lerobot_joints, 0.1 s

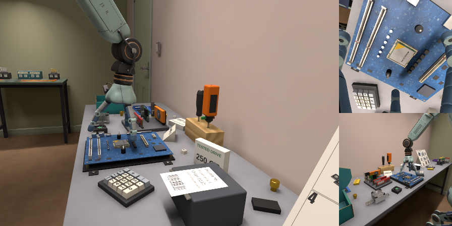R joints -18 16 116 0 45 19, 352 135 79, -13 1 -99, 99 -1 -13, 142, tips 0 -82 147, 71 41 147, -71 41 147. Torso joints 214. Base. Camera 293 -525 303, 33 91 -25, 94 -33 4
{"j1.pos": -18.3, "j2.pos": 16.4, "j3.pos": 116.1, "j4.pos": -0.5, "j5.pos": 44.7, "j6.pos": 19.2, "grip.pos": 100, "thumb_x.pos": 0.0, "thumb_y.pos": -82.2, "thumb_z.pos": 147.0, "index_x.pos": 71.3, "index_y.pos": 41.3, "index_z.pos": 146.9, "middle_x.pos": -71.1, "middle_y.pos": 40.9, "middle_z.pos": 146.6, "t1.pos": 214.3, "forward.pos": 0.0, "left.pos": 0.0, "turn_left.pos": 0.0}

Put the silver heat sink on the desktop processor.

{"j1.pos": -22.3, "j2.pos": 16.5, "j3.pos": 114.9, "j4.pos": -1.0, "j5.pos": 45.6, "j6.pos": 23.9, "grip.pos": 88, "thumb_x.pos": 0.0, "thumb_y.pos": -69.3, "thumb_z.pos": 146.9, "index_x.pos": 60.4, "index_y.pos": 35.3, "index_z.pos": 146.8, "middle_x.pos": -60.8, "middle_y.pos": 34.8, "middle_z.pos": 146.7, "t1.pos": 214.3, "forward.pos": 0.1, "left.pos": 0.0, "turn_left.pos": 0.0}
